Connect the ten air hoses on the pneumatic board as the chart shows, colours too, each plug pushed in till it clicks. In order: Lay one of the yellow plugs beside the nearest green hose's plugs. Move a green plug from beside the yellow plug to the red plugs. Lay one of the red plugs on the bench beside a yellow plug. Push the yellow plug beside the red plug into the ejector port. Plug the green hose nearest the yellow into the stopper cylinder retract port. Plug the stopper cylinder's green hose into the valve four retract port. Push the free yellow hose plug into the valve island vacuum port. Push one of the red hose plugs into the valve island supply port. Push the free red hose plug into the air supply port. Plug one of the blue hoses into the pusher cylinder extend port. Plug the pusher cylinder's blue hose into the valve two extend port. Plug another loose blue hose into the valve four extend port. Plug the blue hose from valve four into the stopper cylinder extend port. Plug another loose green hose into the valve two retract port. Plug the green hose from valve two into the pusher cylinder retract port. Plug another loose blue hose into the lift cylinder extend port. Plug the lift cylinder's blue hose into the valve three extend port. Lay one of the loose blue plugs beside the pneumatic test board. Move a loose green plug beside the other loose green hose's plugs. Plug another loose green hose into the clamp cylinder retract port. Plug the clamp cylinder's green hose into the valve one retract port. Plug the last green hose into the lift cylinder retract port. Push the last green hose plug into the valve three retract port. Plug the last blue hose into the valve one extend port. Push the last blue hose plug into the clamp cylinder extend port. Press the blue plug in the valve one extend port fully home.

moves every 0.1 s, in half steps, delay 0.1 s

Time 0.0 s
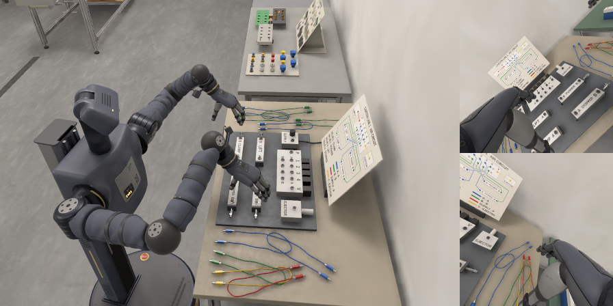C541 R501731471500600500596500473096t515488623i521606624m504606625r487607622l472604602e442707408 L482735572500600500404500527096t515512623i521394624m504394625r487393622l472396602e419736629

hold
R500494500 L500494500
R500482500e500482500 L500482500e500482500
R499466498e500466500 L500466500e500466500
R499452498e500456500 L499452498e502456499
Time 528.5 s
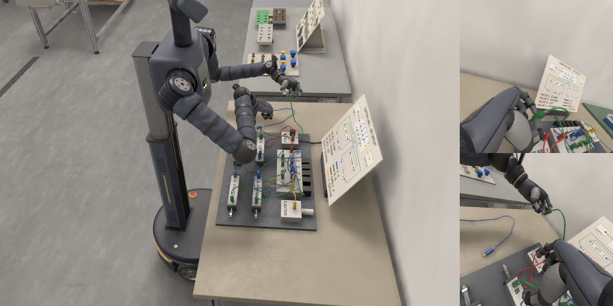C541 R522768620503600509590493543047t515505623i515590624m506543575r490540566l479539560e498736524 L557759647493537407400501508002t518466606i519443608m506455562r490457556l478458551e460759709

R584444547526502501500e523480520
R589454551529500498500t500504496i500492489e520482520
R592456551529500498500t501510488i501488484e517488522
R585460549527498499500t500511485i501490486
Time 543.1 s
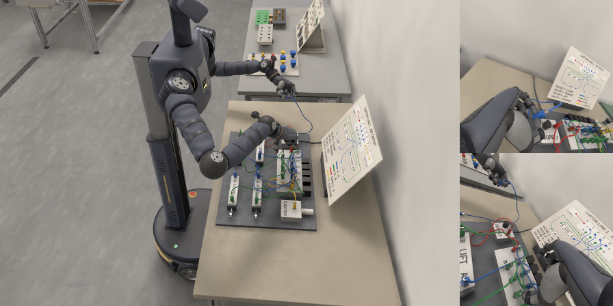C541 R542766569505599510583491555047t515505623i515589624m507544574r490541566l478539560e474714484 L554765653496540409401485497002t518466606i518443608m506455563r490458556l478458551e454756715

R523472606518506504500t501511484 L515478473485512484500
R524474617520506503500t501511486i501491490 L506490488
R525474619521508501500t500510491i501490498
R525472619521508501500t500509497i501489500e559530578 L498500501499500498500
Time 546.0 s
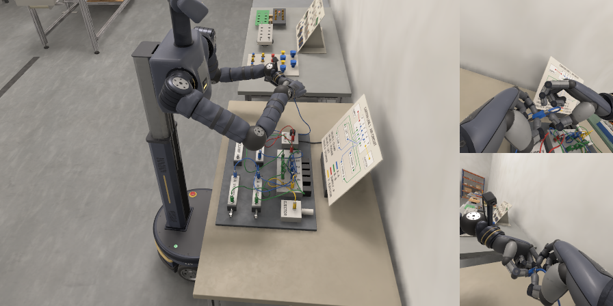C541 R558755646504585553572461557008t517531606i518564608m507543574r490541566l478539560e507727533 L558760647492530405400499508002t518466606i518442609m506455563r490457556l478458551e460760708

Rt500501499i500497499m499500500r500500499l501500500
Rt500500501i500498501m500500502r500500501l500500501
Rt500504501i500496501
Rt500501500i500499500m500500501
Rt501504498i501496498m500500498r500500498l500500498
Rt500499500i500499500m500501500r499500500l501500500
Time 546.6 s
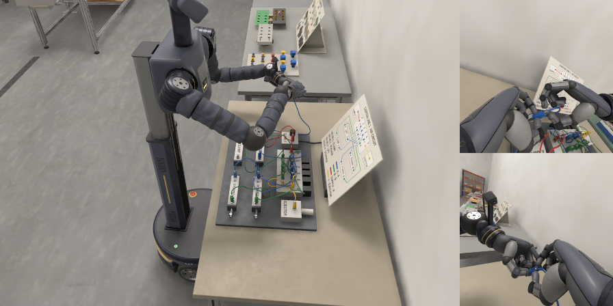C541 R558755646504585553572461557003t517533606i518560608m506543574r490540566l478539559e507727533 L558760647492530405400499508002t518466606i518442609m506455563r490457556l478458551e460760708

Rt500501499i500497499m500500499r500500499l501500500
Rt500500501i500500501m500500501r500500501l500500501
R500502503t500501500i500498500
R501506504t500502501i500498501
Rt500504500i501495500
R498502501t500499500i501495500 Lt501494496i502509495
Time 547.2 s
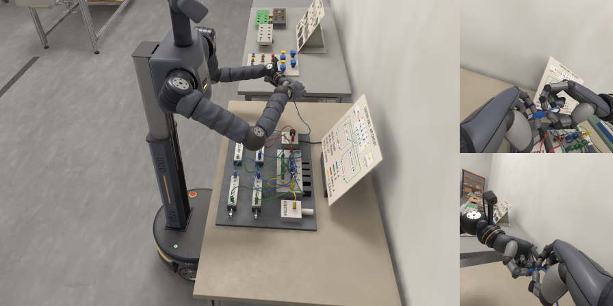C541 R558755646504585553572461557001t518535606i518558608m506543574r490540566l478539559e507728533 L558760646492530405400499508002t518466606i518442609m506455563r490457556l478458551e460760708

Rt500499500i500499500
Rt500503498i500497498m500500499r500500499l501500499
Rt501507497i501495497m500500497r500500497l501500497
Rt501508497i501494497
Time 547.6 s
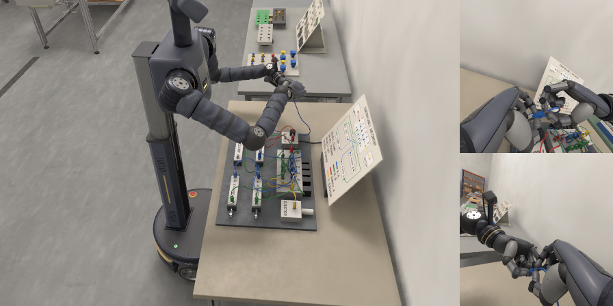C541 R558755647504585553572461557000t518535606i519555608m506543574r490540566l479539559e507728533 L558760647492530405400499508002t518465605i519442609m506455563r490457556l478458551e460760708

Ri501494497m500500497r500500497l501500497
Rm500500497r500500497l501501498
Rm500500497l501501498
Rm500500497r500500497l500500498
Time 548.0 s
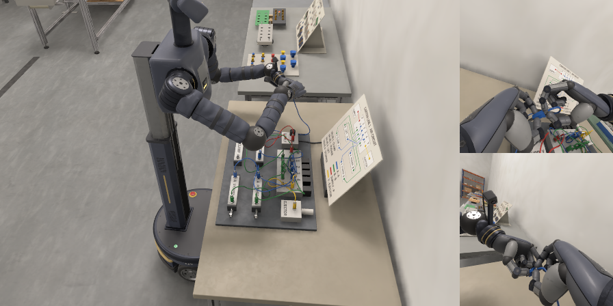C541 R558755647504585553572461557000t518537606i519555608m506544570r490540562l479539556e507728533 L558760647492530405400499508002t518465605i519442609m506455563r490457556l478458551e459760708

Lt501495498i501507497
Rm500500497r500501497l500500498 Lt500498499i500502499
Lt500501500i500499500
Lt500502500i500498500
Rm500501498r499501498l500501499 Lt500504501i500497500
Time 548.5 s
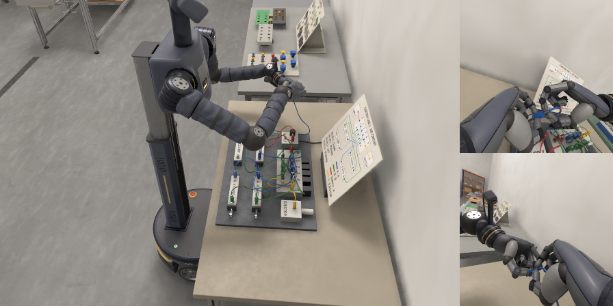C541 R558756647504585553572461557000t518537606i519555608m507544566r490541558l479540553e507728533 L558760647493530405400499508002t518466606i518442609m506455563r490457556l478458551e460760708

Lt500505501i499496500
Lt500506500i499494499m500501505r500502504l501502502
Ri501493496m500501499r500502499l500501499 Lt500502500m500501506r500501504l501503503
Lm500500507r500502507l500501504
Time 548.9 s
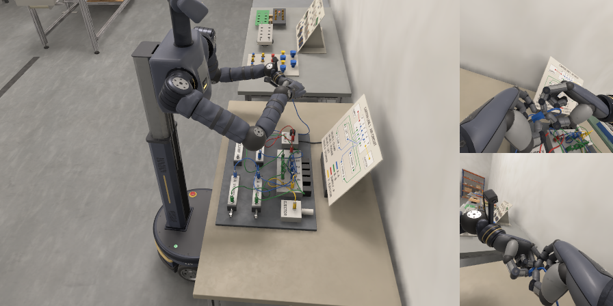C541 R558756647504585553572461557000t518537606i519555608m507545564r490542556l478541552e507728533 L558759646492530405400499508010t518472606i518437608m506456564r490458556l478459551e460760708

Lm500500506l500501503
L500500503t500501500i500499500m500500505r500500504
L500496513r500500502l501500502
L502490529r500500502l501500502
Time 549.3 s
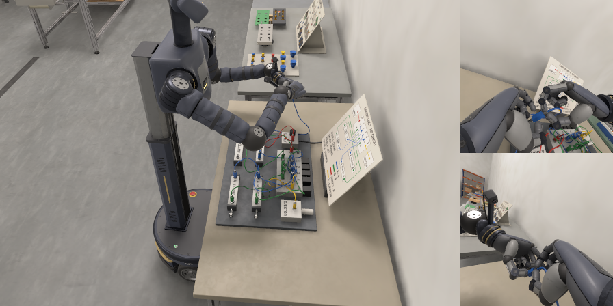C541 R558756647504585553572461557000t518537606i519555608m507546563r490543556l478542551e507728533 L558759647492530405400499508012t518472606i518434608m506456572r490460563l478461556e460760708

L504484555501500502500m500500501r500500502
L503482576502496503500l500500502
L488502574514486515500
L472528559526476528500
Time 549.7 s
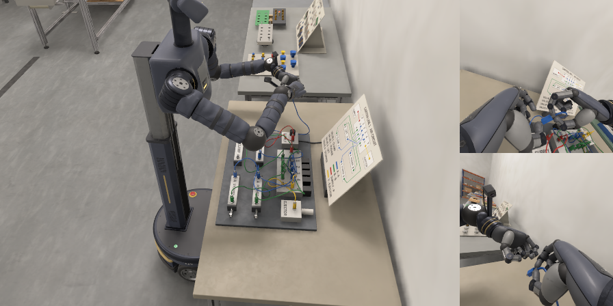C541 R558756647504585553572461557000t518537606i519555608m507546563r490543556l478542551e507728533 L558757658493530405400498506013t518473606i518434608m506456574r490459566l479461558e459757713

L461542545531472537500e452454552
L459548536530472540500e463458541
L461552532529474541500e474464532
L459558526530476543500
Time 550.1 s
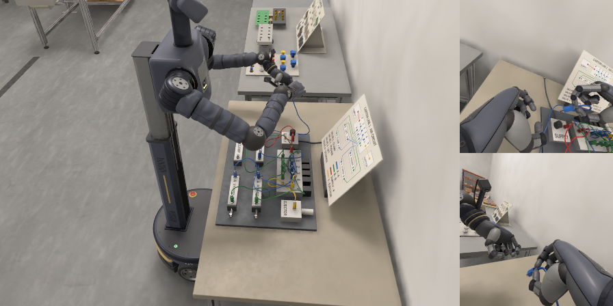C541 R558756647504585553572461557000t518537606i519555608m507546563r490543556l478542551e507728533 L551765669501549413405474484013t518473606i518434608m506456574r490459566l478461559e449748724

L456564518533478540500
L452566509536480538500
L445562494543478533500
L441556479545476526500
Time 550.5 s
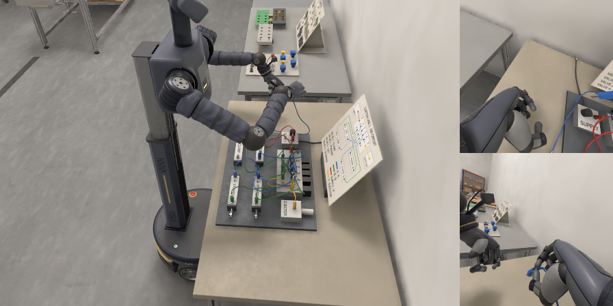C541 R558756647504585553572461557000t518537606i519555608m507546563r490543556l478542551e507728533 L541780674497568427421454460013t518473606i518434608m506456574r490459566l478461559e447743728

L439538459545474516500
L436522446543470507500
L439512436540468500500
L442512431536468498500
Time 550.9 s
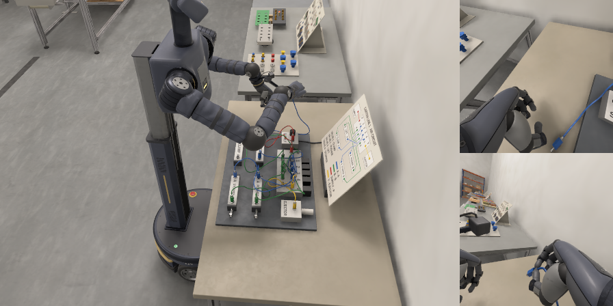C541 R558756647504585553572461557000t518537606i519555608m507546563r490543556l478542551e507728533 L528790668499588453438463431013t518473606i518434608m506456574r490459566l478461559e449749722

L452528436532470499500
L461546449526476501500
L476552468516486501500
L489544486
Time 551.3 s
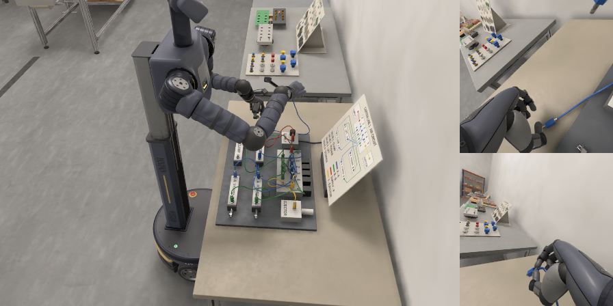C541 R558756647504585553572461557000t518537606i519555608m507546563r490543556l478542551e507728533 L518796656509597476455482412013t518473606i518434608m506456574r490459566l478461559e450762704

L498526497501500502500
hold
L500500500
hold
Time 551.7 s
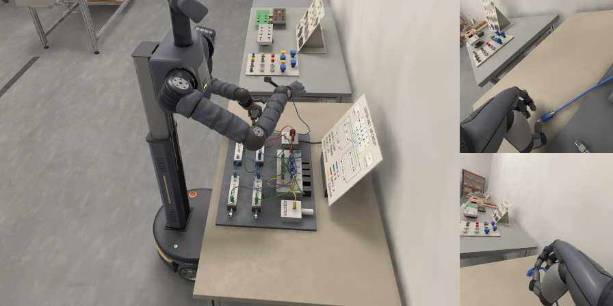C541 R558756647504585553572461557000t518537606i519555608m507546563r490543556l478542551e507728533 L517802654509597479457485411013t518473606i518434608m506456574r490459566l478461559e448764701

hold
hold
hold
L506516495
L514532492e510504493
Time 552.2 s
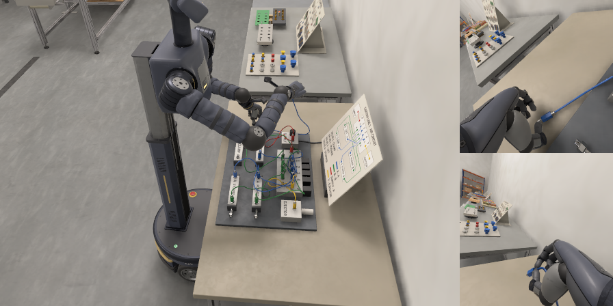C541 R558756647504585553572461557000t518537606i519555608m507546563r490543556l478542551e507728533 L517802654509597479457484411013t518473606i518434608m506456574r490459566l478461559e448763701

L512534493e508502497
L504528499
L501518504
L502508506502498499500
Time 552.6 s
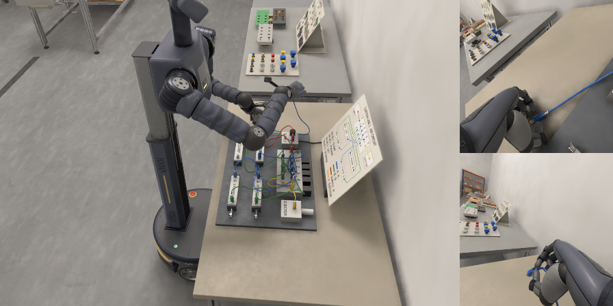C541 R558756647504585553572461557000t518537606i519555608m507546563r490543556l478542551e507728533 L519809653509597479457484411013t518473606i518434608m506456574r490459566l478461559e449764700

L504502505506498495500
L500504500512500493500
hold
hold
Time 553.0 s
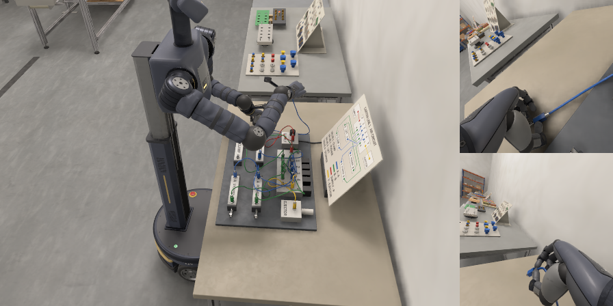C541 R558756647504585553572461557000t518537606i519555608m507546563r490543556l478542551e507728533 L519810654512598484457490410013t518473606i518434608m506456574r490459566l478461559e449764700

hold
L500500500t500495500i500505500
hold
Li501505500
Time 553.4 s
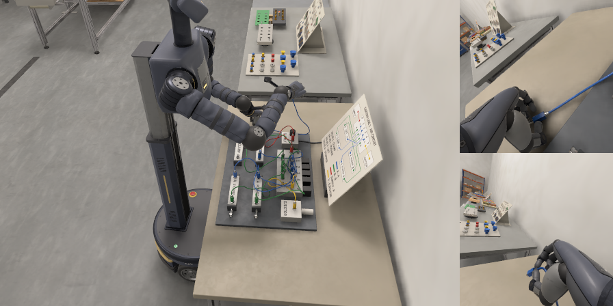C541 R558756647504585553572461557000t518537606i519555608m507546563r490543556l478542551e507728533 L519810654512598485457491410010t518471606i518436608m506456574r490459566l478461559e449764699

Lt500498500i501505500
Lt500498500i501505500
Lt500498500i500505500
Lt500500499i500501499
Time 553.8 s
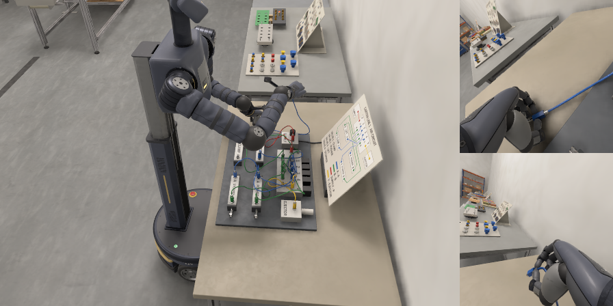C541 R558756647504585553572461557000t518537606i519555608m507546563r490543556l478542551e507728533 L519810654512598485457491410004t518468607i519441608m506456574r490459566l478461559e449764699

Lt500497497i500503497m500500498r500500498l501500499
Lt501494496i502506496m500500497r500500497l501500497
Lt501493497i501507497m500500497
L500496500t500493498i501508497m500500497r500500497l501500497
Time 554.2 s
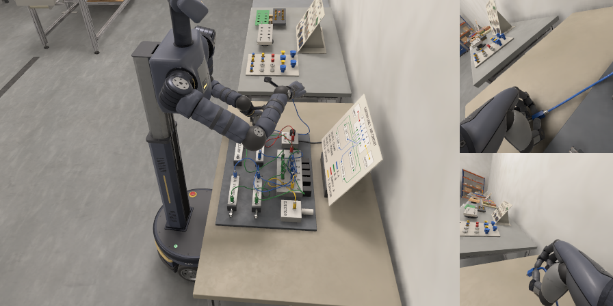C541 R558756647504585553572461557000t518537606i519555608m507546563r490543556l478542551e507728533 L519810654512598485457491410002t518466605i519442607m507456572r490459564l479461558e449764700

L500488500t500493497m500500497r500500497
L500478500t501492497i502509496m500500497l500499498
L500468500t501492496m500500497r500500497l500500498
L500464500
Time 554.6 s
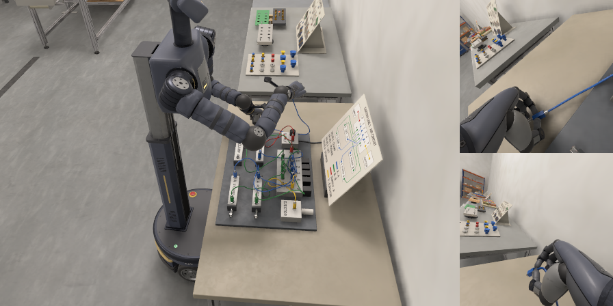C541 R558756647504585553572461557000t518537606i519555608m507546563r490543556l478542551e507728533 L519807654512598485457491410002t518466606i519443608m507456568r490460561l479460554e449764700

L500464500m500500497r500499497l500499498e512500503
L500472500
L500484500m500500497r500499498
L500494500
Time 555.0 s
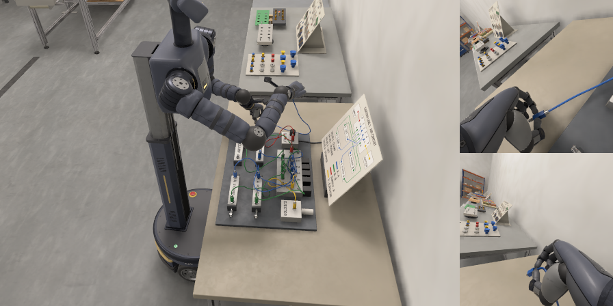C541 R558756647504585553572461557000t518537606i519555608m507546563r490543556l478542551e507728533 L519801654512598485457491410002t518466606i519443608m507456565r490459558l479460552e451764700

Lm500499498r500499499l500499499
hold
hold
R499500478496502501500 L503478500499502498500
R495502454491506502500 L511454502495506496500
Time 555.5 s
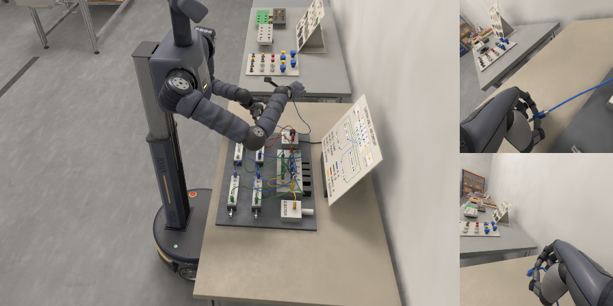C541 R558756647504585553572461557000t518537606i519555608m507546563r490543556l478542551e507728533 L519800654512598485457491410002t518466606i519443608m507455563r490458557l478458551e451764700

R493502425487512502500 L529442505484518495500
R491504402482514503500 L548440506471528492500
R491504389479514506500e476474423 L560450510461534492500e512458572
R490504384478516507500e475464421 L568464511457538493500
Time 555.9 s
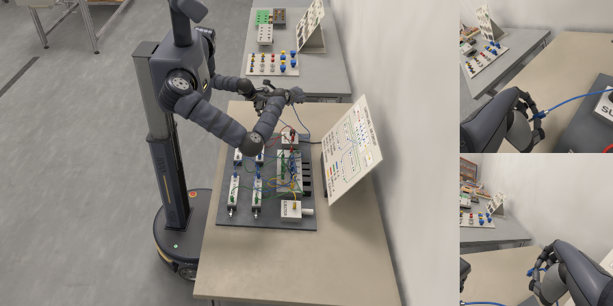C541 R557756631506590544577468555000t518537606i519555608m507546563r490543556l478542551e503727523 L525788655513595471446483418002t518466606i519443608m507455563r490458557l478458551e454762706

R489504383476516508500 L574470512455540494500
R489504380476514508500 L577470509455540494500
R491504379479514509500 L576464505457542490500
R490510382479514509500 L573458500461542485500
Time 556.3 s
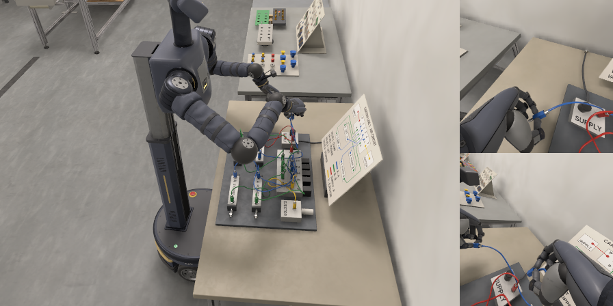C541 R554758605506596528585480550000t518537606i519555608m507546563r490543556l478542551e497720506 L540781655503580440425463446002t518466606i519443608m507455563r490458557l478458551e458751720

R491538396479512509500 L559454495463538475500
R493566415483508508500e465498467 L546452488465532467500
R495586444489506506500e472514483 L529456483464528462500
R498590471 L521458481461524462500e485516487
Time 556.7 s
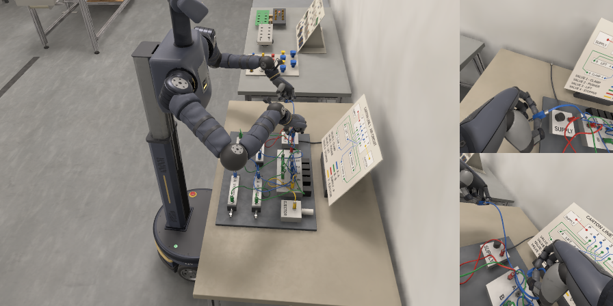C541 R552766582502599514590492544000t518537606i519555608m507546563r490543556l478542551e488717495 L553770653495561421407467481002t518466606i519443608m507455563r490458557l478458551e462746725

R499576488 L514466482463520465500
R500552497 L512472483469516469500
R500526500 L506478485476512478500
L504486489482508486500
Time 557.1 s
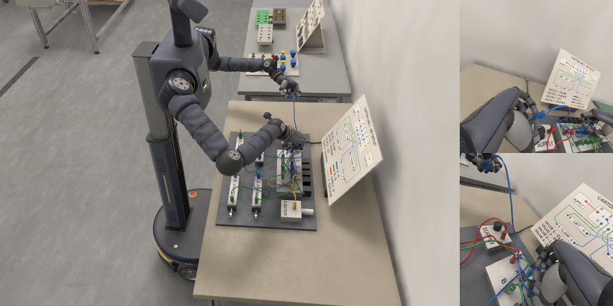C541 R552782578501599512590494543000t518537606i519555608m507546563r490543556l478542551e485723496 L557761649494540409400491502002t518466606i519443608m507455563r490458557l478458551e460750721

L501492494491504492500
hold
R500500500
hold
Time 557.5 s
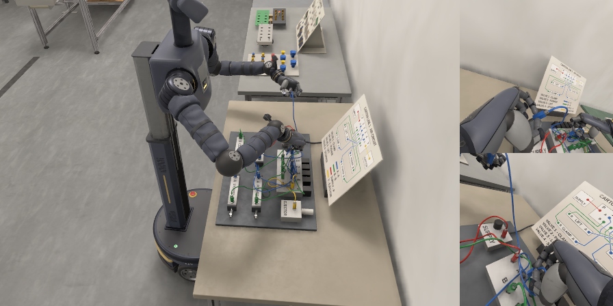C541 R552783578501599512590494543000t518537606i519555608m507546563r490543556l478542551e484723496 L557759647493533406400498506002t518466606i519443608m507455563r490458557l478458551e460754717

hold
hold
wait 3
R498512501492500496500
R500522503486500495500
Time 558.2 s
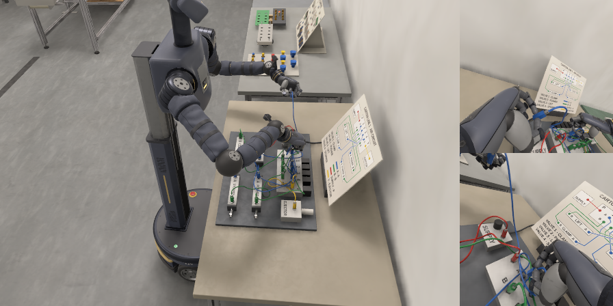C541 R552783578502599511590494543000t518537606i519555608m507546563r490543556l478542551e484723496 L557759647493533406400498506002t518466606i519443608m507455563r490458557l478458551e460754717

R500522503490500497500
R500518500 L500500500
R500514500
R500510500
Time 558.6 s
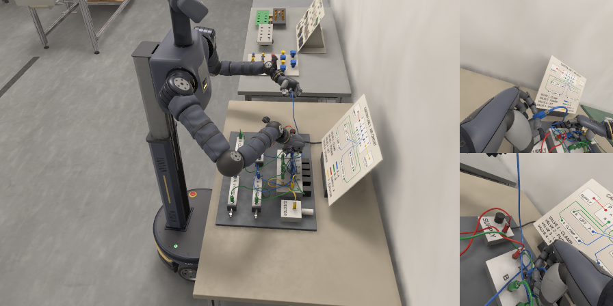C541 R552788578503600505590495543000t518537606i519555608m507546563r490543556l478542551e485726498 L557759647493533406400498506002t518466606i519443608m507455563r490458557l478458551e460754717

R500508500
R500510500
R500512500
R499514498
